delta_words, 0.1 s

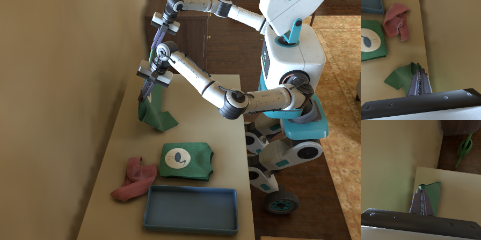R -169 800 1306, -47 88 4, 88 47 -7, 4. L -197 798 909, -48 88 3, -87 -48 7, 4. Base. Camera 1790, -3 72 70, 100 5 0

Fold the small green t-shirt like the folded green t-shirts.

R left 8 up 32 near 1 tipleft 5 close 3 L left 8 up 32 near 1 tipaway 1 tipleft 5 close 4 B500500500
